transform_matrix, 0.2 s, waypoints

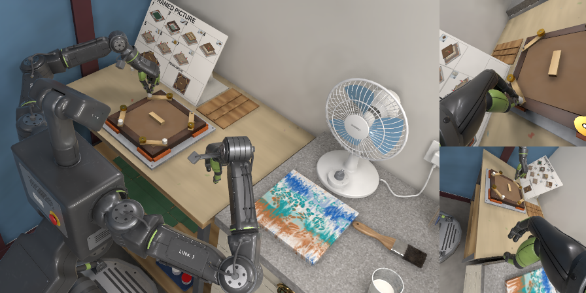R 331 -238 197, 0 0 -100, 49 87 0, 31, tips 15 24 124, 23 70 125, 6 70 125, -10 41 66, -21 39 59. L 532 298 76, 0 -1 -100, -71 70 -1, 0, tips 14 -43 124, 18 -51 126, 7 -44 68, -10 -41 61, -21 -40 55. Base. Camera -357 -825 1191, 55 46 -70, 70 -71 8
right matrix: -0.870 0.494 0.002 0.331 0.494 0.869 -0.004 -0.238 -0.004 -0.003 -1.000 0.197; gripper: 0.031; thumb: 0.015 0.024 0.124; index: 0.023 0.070 0.125; middle: 0.006 0.070 0.125; ring: -0.010 0.041 0.066; little: -0.021 0.039 0.059
left matrix: -0.702 -0.712 0.005 0.532 -0.712 0.702 -0.007 0.298 0.001 -0.008 -1.000 0.076; gripper: 0.000; thumb: 0.014 -0.043 0.124; index: 0.018 -0.051 0.126; middle: 0.007 -0.044 0.068; ring: -0.010 -0.041 0.061; little: -0.021 -0.040 0.055
base: 0.000 0.000 0.000

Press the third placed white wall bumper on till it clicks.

right matrix: -0.867 0.499 0.001 0.332 0.499 0.867 -0.003 -0.238 -0.002 -0.002 -1.000 0.197; thumb: 0.014 0.024 0.124; index: 0.024 0.070 0.125; middle: 0.006 0.070 0.126; ring: -0.010 0.040 0.065; little: -0.022 0.039 0.058
left matrix: -0.703 -0.712 -0.002 0.531 -0.712 0.703 -0.004 0.298 0.004 -0.001 -1.000 0.067; thumb: 0.016 -0.055 0.120; index: 0.018 -0.039 0.121; middle: 0.006 -0.044 0.069; ring: -0.010 -0.041 0.060; little: -0.021 -0.041 0.055
